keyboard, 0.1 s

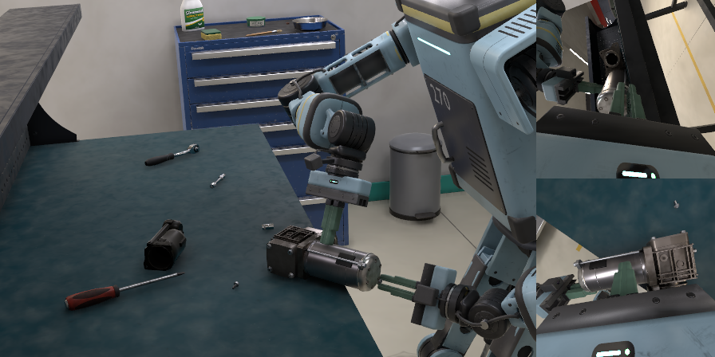R 80 612 1331, -26 90 -35, -82 -2 57, 0. L 187 696 1299, -81 -2 59, -29 88 -37, 7. Base. Camera 697, -2 34 94, 100 5 0

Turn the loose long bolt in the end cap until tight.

L> f1 k10 j7 x7
